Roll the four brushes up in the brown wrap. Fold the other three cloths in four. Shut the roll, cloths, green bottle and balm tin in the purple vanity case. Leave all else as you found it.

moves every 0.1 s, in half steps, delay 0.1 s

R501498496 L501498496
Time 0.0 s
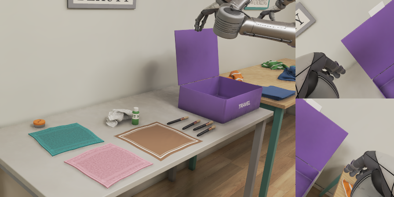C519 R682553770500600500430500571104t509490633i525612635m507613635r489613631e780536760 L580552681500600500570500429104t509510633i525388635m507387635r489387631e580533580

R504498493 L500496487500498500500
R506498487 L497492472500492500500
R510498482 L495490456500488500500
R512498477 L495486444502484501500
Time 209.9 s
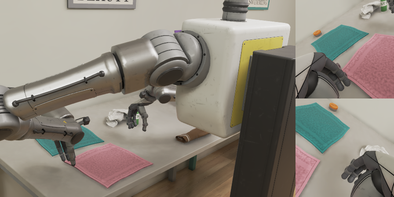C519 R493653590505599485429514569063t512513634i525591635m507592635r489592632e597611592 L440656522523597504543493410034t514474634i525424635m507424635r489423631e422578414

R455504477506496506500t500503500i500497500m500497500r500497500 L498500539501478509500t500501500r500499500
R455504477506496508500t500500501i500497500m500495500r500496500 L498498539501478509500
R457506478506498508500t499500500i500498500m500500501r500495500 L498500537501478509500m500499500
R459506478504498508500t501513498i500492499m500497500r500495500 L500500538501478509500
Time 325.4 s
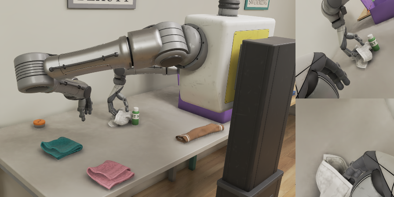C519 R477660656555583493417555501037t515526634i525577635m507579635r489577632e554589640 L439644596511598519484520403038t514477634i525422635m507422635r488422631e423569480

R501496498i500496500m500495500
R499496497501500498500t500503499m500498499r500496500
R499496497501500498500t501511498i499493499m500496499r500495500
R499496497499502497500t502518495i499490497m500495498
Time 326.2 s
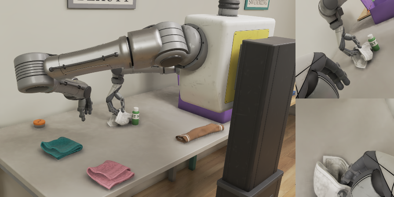C519 R475659656557582492418558502004t518546630i524563633m506569633r489569632e550588638 L439644596511598519484520403038t514477634i525422635m507422635r488422631e423569480

Rt499507498i500494499m500497500r500496500
R499496497t499507498m500497500
Rt500508497i499493498m500497500r500497500
R500496500t500509497i499492498m500497500r500497500
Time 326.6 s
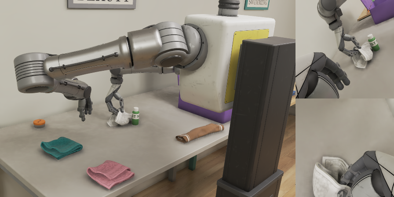C519 R474659656558581492419558502001t518546630i524563634m506564633r489564632e549587638 L439644596511598519484520403038t514477634i525422635m507422635r488422631e423569480

R500498500t500509497
R500498500t500510497m500498500
Rt500511496i499490497m500498500r500498500
Rt500511496r500498500
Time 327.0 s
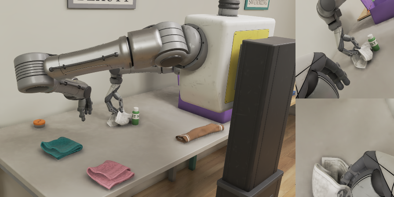C519 R473659656558581492419558502000t518547631i524563635m506562634r489561632e548587637 L439644596511598519484520403038t514477634i525422635m507422635r488422631e423569480

Rt500511495i499489496m500497499r500497499
R503498499t500512495
Rt500512495
Rt500512495r500499500
R503498499t500512495i498489496
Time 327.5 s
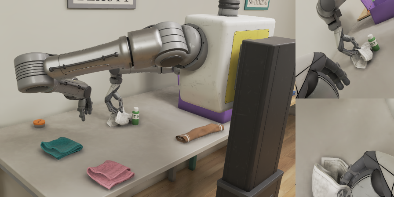C519 R473659656558581492419558502000t518547631i524562635m507562633r489559631e548587637 L439644596511598519484520403038t514477634i525422635m507422635r488422631e423569480

Rt500512495
Rt500512495
Rt500512495
Rt500512495
R502496501t500512495 Li500499500m500499500r500499500
R495486503501502503500t500512495 L502494492497496495500
R486474504500502506500t500512495 L502488482497492491500t500502500i500498500m500498500r500498500
R480462504501502509500t500512495 L500484473496486486500i500499500m500499500
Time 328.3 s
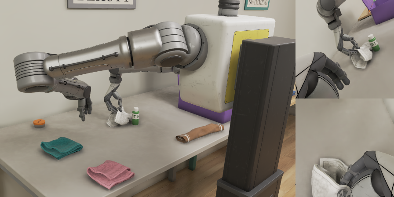C519 R471657657556582492417556503000t518547631i524562635m507562633r489559631e547586637 L439643595514597518487520403040t514477634i525421635m507421635r488420631e423568479

R476454503501502511500t500512495 L500484468495482484500i500499500m500499500
R477446501500504513500t500512495 L500484466494480481500t500502500i500499500m500499500r500499500
R477444499499506515500t500512495 L500484466494480479500i500498500m500498500r500498500
R484444493499506515500t500512495 L506486468495482482500t500502500i500498500m500498500
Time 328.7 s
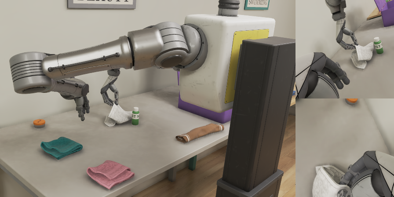C519 R465647657548587491413549506000t518547631i524562635m507562634r489559631e548583640 L439639588525595516503516401044t514479634i525419635m507419635r488419632e423567471

R487442487500506513500t500512495e512484516 L507486471497484484500
R490440484502510513500t500512495 L509488471497484484500t500502500i500498500m500498500r500498500
R489436482502514513500t500512495 L508488469499484485500
R490434480500516513500t500512495m500497499 L512490470499484485500t500503500i500497500m500497500r500497500
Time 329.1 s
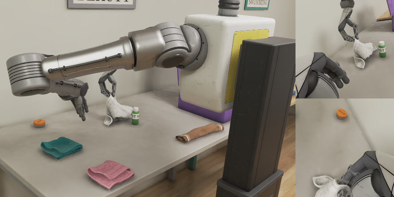C519 R462635654539592489409540513000t518547631i524563635m507562634r489559631e553581644 L440637582534592518517513402048t513481634i525417635m507417635r488417631e425567463

R488430477500518513500t500512495 L511490472501484485500t500502500i500499500m500499500r500499500
R490432478502518513500t500512495 L512490475501484485500t500502500i500498500m500498500r500498500
R492436479503518511500t500512495r500499500 L511492474501484485500
R494438479503518511500t500512495 L512492475501484485500t500501500
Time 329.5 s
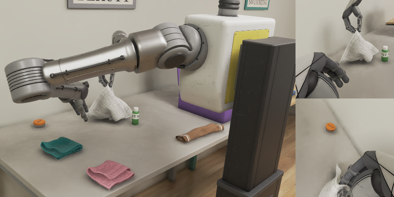C519 R458621649528595487408531525000t518547631i524563635m507562634r489559631e555579646 L442635576541588523530510405052t513483634i525415635m507415635r488414631e428568455

R497438478503518511500t500512495 L512492477503482484500
R500438475505516512500t500512496 L514492477503480484500
R501438471505516512500t500512496 L512494477503480484500
R504442470505516512500t500512495 L514494477503482484500
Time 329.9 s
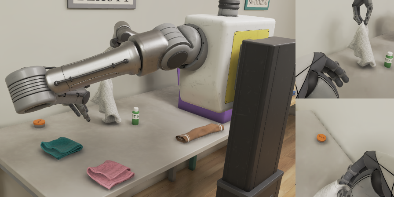C519 R457608644518597487410522538000t518548631i525563635m507562634r489558631e556578647 L444633571548583530544508410053t513483634i525415635m507414635r488414631e432573447

R505446472503514509500t500512495i498487496 L511494478505482485500
R505458478502512507500t500512495m499496499e497488503 L509496484504486487500
R506468483503510505500t500512495 L508496490503490490500
R505482491t501513494i498487495m500496498r500499500 L506498496502494494500
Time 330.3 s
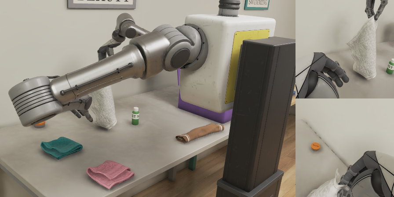C519 R457599639511599488413515546000t518547632i525562636m506561634r489558631e556576648 L445632568552577538554505416053t513484634i525415635m507414635r488414631e436577441

Rt501513494m500496498
Rt501513494
Rt501513494r500499500
Rt501514494
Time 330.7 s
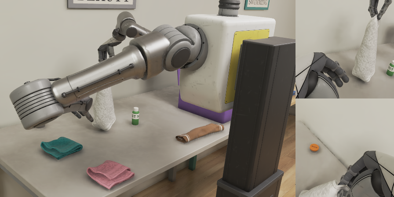C519 R457598639511599488413515547000t518547632i524562636m506561634r489557631e556576648 L446633568552576539555505416053t513484634i525415635m507414635r488414631e437577440

R504498499499500502500t501514494
Rt501514494
Rt501514494
Rt501514494
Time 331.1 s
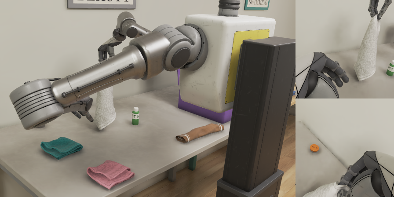C519 R457598639510599488413515547000t518547632i524562636m506561634r489557631e557577648 L446633568552576539555505416053t513484634i525415635m507414635r488414631e437577440

Rt501514494
Rt501514494
Rt501514494
Rt501514494
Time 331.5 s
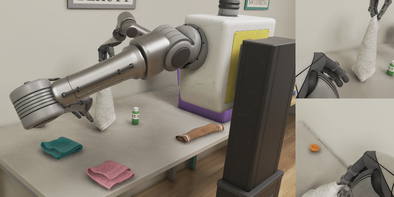C519 R457598639510599488413515547000t518547632i524562636m506561634r489557631e557577648 L446633568552576539555505416053t513484634i525415635m507414635r488414631e437577440

Rt501514494
Rt501514494
Rt501514494
Rt501514494
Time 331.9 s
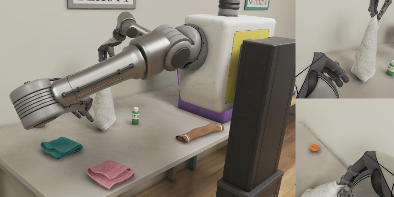C519 R457598639510599488413515547000t518547632i524562636m506561634r489557631e557577648 L446633568552576539555505416053t513484634i525415635m507414635r488414631e437577440

Rt501514494
Rt501514494
Rt501514494
Rt501514494
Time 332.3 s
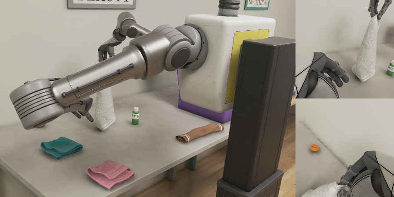C519 R457598639510599488413515547000t518547632i524562636m506561634r489557631e557577648 L446633568552576539555505416053t513484634i525415635m507414635r488414631e437577440

Rt501514494
Rt501514494
Rt501514494
Rt501514494
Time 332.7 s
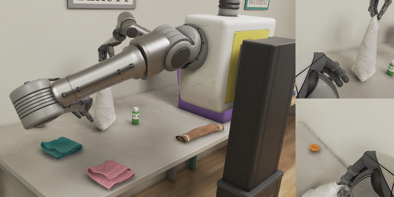C519 R457598639510599488413515547000t518547632i524562636m506561634r489557631e557577648 L446633568552576539555505416053t513484634i525415635m507414635r488414631e437577440

Rt501514494
Rt501514494
Rt501514494
Rt501514494
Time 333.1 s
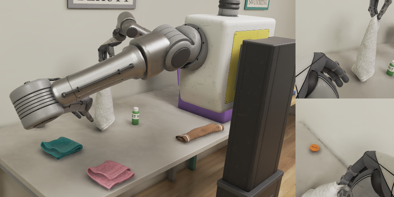C519 R457598639510599488413515547000t518547632i524562636m506561634r489557631e557577648 L446633568552576539555505416053t513484634i525415635m507414635r488414631e437577440

Rt501514494
Rt501514494
Rt501514494
Rt501514494
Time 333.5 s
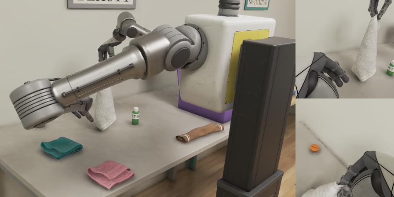C519 R457598639510599488413515547000t518547632i524562636m506561634r489557631e557577648 L446633568552576539555505416053t513484634i525415635m507414635r488414631e437577440

Rt501514494
Rt501514494
Rt501514494
Rt501514494
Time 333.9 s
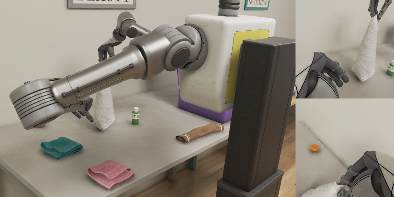C519 R457598639510599488413515547000t518547632i524562636m506561634r489557631e557577648 L446633568552576539555505416053t513484634i525415635m507414635r488414631e437577440

Rt501514494
Rt501514494
Rt501514494
Rt501514494
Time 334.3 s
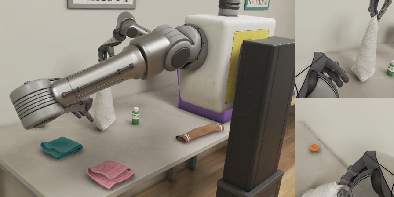C519 R457598639510599488413515547000t518547632i524562636m506561634r489557631e557577648 L446633568552576539555505416053t513484634i525415635m507414635r488414631e437577440

Rt501514494
Rt501514494
Rt501514494
Rt501514494
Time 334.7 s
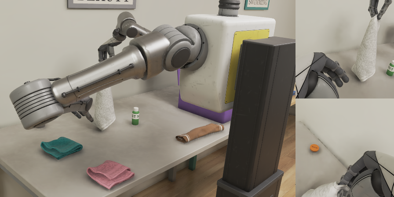C519 R457598639510599488413515547000t518547632i524562636m506561634r489557631e557577648 L446633568552576539555505416053t513484634i525415635m507414635r488414631e437577440

Rt501514494
Rt501514494
Rt501514494
R501490496500496500500t501514494
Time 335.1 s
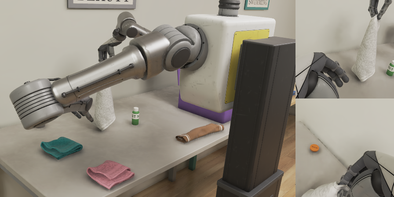C519 R457598639510599488413515547000t518547632i524562636m506561634r489557631e557577648 L446633568552576539555505416053t513484634i525415635m507414635r488414631e437577440

R501480492502490501500t501514494 L503496499500498500500
R502468488501484503500t501514494 L503496499501498498500
R504460482501480504500t501514494 L503496497501498496500
R505456478501476504500t501514494 L501496498501498496500
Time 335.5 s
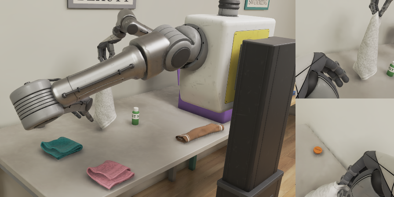C519 R457593636510599490408513538000t518547632i524562636m506561634r489557631e556574649 L445632568553575540556505417053t513484634i525415635m507414635r488414631e437577440

R506454477501472504500t501514494 L501496498501496496500
R507456477501470504500t501514494 L501496498502496494500
R512460477500470506500t501514495 L501498496502496494500
R516470478500472506500t501514495 L499498496501496496500
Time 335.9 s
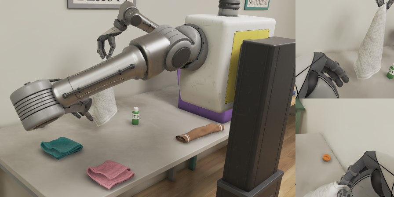C519 R458584632508599493402510517000t518547632i524562636m506561634r489557631e556570650 L445632567555572542558503419053t513484634i525415635m507414635r488414631e438577439

R521478480500472506500t501513495 L501498496501496496500
R526482479500472506500t501513494i498486495 L503498497501498496500
R529486476498470506500t501513494 L504496495501498496500
R533486475498470506500t501513494 L504496493502496494500
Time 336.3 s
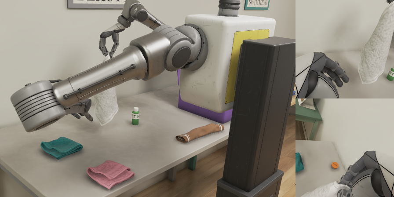C519 R462581627505600495400505496000t518548632i524563636m506561634r489557631e560570652 L445632566556571544560502420053t513484634i525415635m507414635r488414631e439578438

R536488472498470506500t501513495 L505496491502496494500
R539490471499470504500t501513495 L505498491501496496500
R539492471499470504500t501513495 L507498492501496496500
R536494474499470504500t501513494m500496498 L506498494502498494500
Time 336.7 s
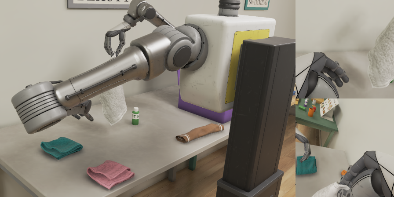C519 R469579621503600495403501475000t518548632i524563636m506561634r489557631e565571654 L445631565557568546562501422053t513484634i525415635m507414635r488414631e440578435

R535496476497470503500t501514494 L506498496501498496500
R535500478497470501500t501513494 L506500496501496496500
R535502478498470499500t501513495 L508500496503496497500
R537502478500470500500t501513495 L508498494503496497500
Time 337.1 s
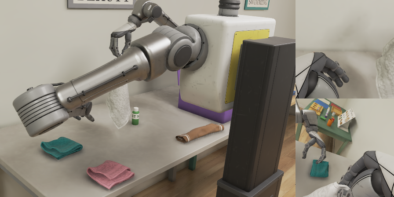C519 R476579616502600495411499454000t518548632i524563636m506560634r489557631e568572655 L446631564558565548564500423053t513484634i525415635m507414635r488414631e442579434

R536504480500470500500t501513495 L508498494503496497500
R535506482501470498500t501513494 L508498494503498497500
R533506483499472497500t501513494r500499500 L508498496503498497500
R527504488499478497500t501513494 L507498498
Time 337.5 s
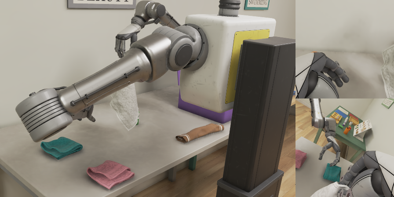C519 R482580612503600496423500436000t518548632i524563636m506560634r489556631e571573655 L447631563559563551566500425053t513484634i525415635m507414635r488414631e444581432

R522504490500484500500t501513494 L507498498503498499500
R515502494500490500500t501513494
Rt501514495i499485495 L504500499500498500500
Rt501514495
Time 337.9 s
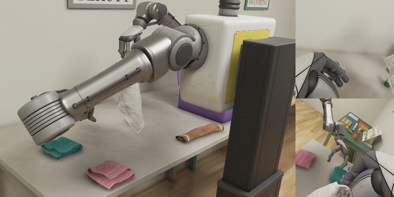C519 R485581610504600496429500430000t518548632i525563636m506560634r489556631e571573655 L447631562559562552567500425053t513484634i525415635m507414635r488414631e445583431

Rt501514495 L503498499
R504498499t501514494i497485494m500495498
Rt501514493r500499500
Rt501514493
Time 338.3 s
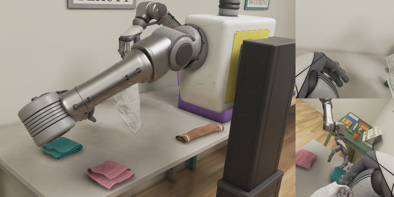C519 R485581610504600496429500430000t518548632i526562636m506561634r489555631e571573655 L447631562558562552567500425053t513484634i525415635m507414635r488414631e445583431

Rt501514493
Rt501515494
Rt501515494
Rt501515494
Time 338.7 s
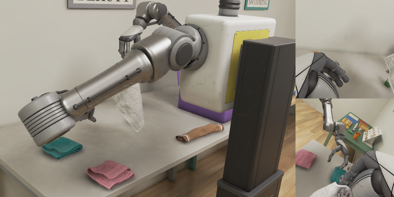C519 R485581610504600496429500430000t518548632i526562636m506560634r489555631e571573655 L447631562558562552567500426053t513484634i525415635m507414635r488414631e445583431

Rt501515494
Rt501514494
Rt501514494
Rt501514494
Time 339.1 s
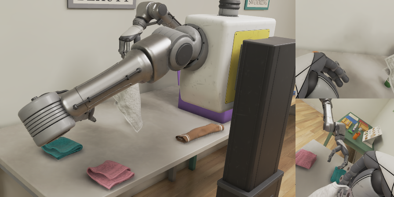C519 R485581610504600496429500430000t518548632i526562636m506560634r489555631e571573655 L447631562558562552567500426053t513484634i525415635m507414635r488414631e445583431

Rt501514494
Rt501514494
Rt501514494
Rt501514494
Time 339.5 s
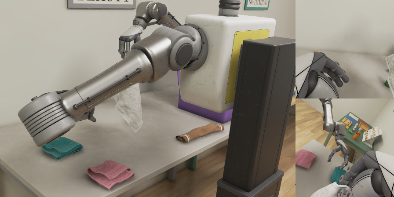C519 R485581610504600496429500430000t518548632i526562636m506560634r489555631e571573655 L447631562558562552567500426053t513484634i525415635m507414635r488414631e445583431

Rt501514494
Rt501514494
Rt501514494
Rt501514494
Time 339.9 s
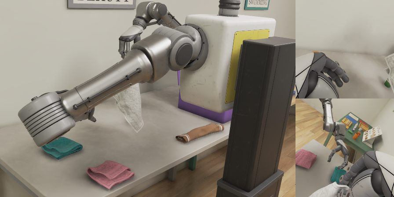C519 R485581610504600496429500430000t518548632i526562636m506560634r489555631e571573655 L447631562558562552567500426053t513484634i525415635m507414635r488414631e445583431

Rt501514494
Rt501514494
Rt501514494
Rt501514494
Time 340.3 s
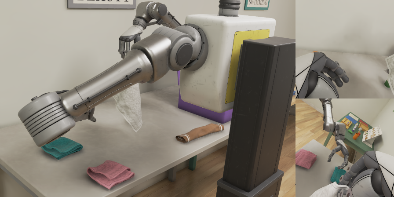C519 R485581610504600496429500430000t518548632i526562636m506560634r489555631e571573655 L447631562558562552567500426053t513484634i525415635m507414635r488414631e445583431

Rt501514494
Rt501514494
Rt501514494
Rt501514494
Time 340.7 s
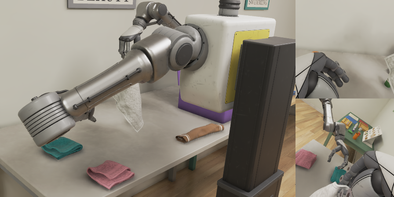C519 R485581610504600496429500430000t518548632i526562636m506560634r489555631e571573655 L447631562558562552567500426053t513484634i525415635m507414635r488414631e445583431

Rt501514494
Rt501514494
Rt501514494
Rt501514494
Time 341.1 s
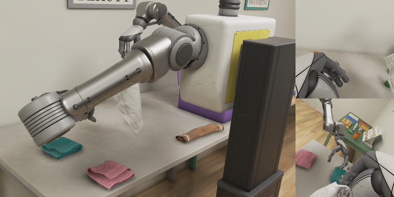C519 R485581610504600496429500430000t518548632i526562636m506560634r489555631e571573655 L447631562558562552567500426053t513484634i525415635m507414635r488414631e445583431

Rt501514494
Rt501514494
Rt501514494
Rt501514494
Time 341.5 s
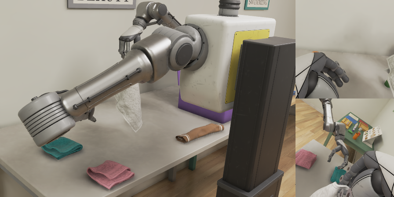C519 R485581610504600496429500430000t518548632i526562636m506560634r489555631e571573655 L447631562558562552567500426053t513484634i525415635m507414635r488414631e445583431

R504498499500498500500t501514494 L504498501
R505498497500496500500t501514494 L505494504500504500500
R508498496500492500500t501514494 L506488508501506498500m500501500
R510498495500486500500t501514494 L506484513503508497500
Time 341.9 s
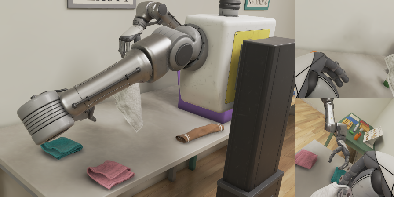C519 R486581610504600496432500427000t518548632i526562636m506560634r489555631e571573655 L448630563561561551565500424053t513484634i525415635m507415635r488414631e443581432

R511498493500484500500t501514494 L508480515503510497500t500499500r500501500
R512498489500482500500t501514494 L509476518501512496500i500501500
R514498488500478500500t501514494 L511474518501514496500i500502500m500501500r500502500
R516498488500476500500t501514494 L512472521503514497500t500496500
